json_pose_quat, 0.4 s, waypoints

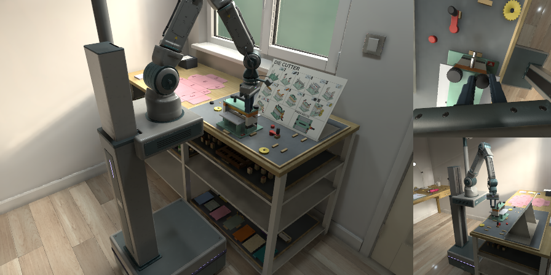R 404 -160 155, 0 0 -100, -95 -31 0, 24. Base. Camera -490 -985 738, 53 67 -52, 78 -62 -2
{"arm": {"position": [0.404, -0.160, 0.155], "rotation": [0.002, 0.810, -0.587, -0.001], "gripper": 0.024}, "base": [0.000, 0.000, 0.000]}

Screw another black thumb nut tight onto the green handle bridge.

{"arm": {"position": [0.401, -0.162, 0.154], "rotation": [0.010, 0.424, -0.906, 0.000], "gripper": 0.000}}
